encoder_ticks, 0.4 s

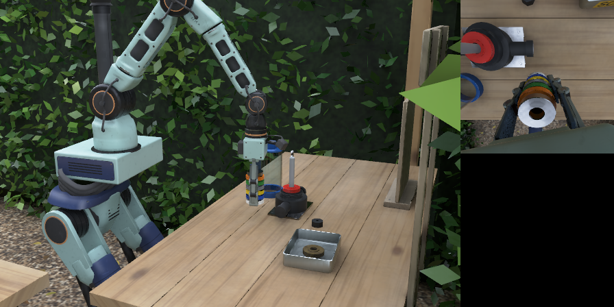R joints -4 33 9 117 -9 31 9, 449 84 833, -1 0 -100, 18 -98 0, 51. Torso joints 336. Base. Camera 877 -1241 1344, -34 90 -26, 93 35 -1
2005,2420,2149,3380,1944,2404,2147,51,336,0,0,2048

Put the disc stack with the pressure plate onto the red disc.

2010,2315,2176,3318,1979,2573,2134,42,336,0,0,2048
